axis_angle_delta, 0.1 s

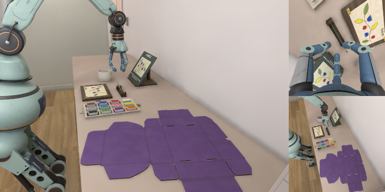R 459 31 134, 1 -4 -100, -48 87 -4, 35, tips 0 -26 146, 22 13 146, -22 13 147. Base. Camera 237 -1127 418, 28 89 -35, 96 -30 0

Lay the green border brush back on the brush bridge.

done
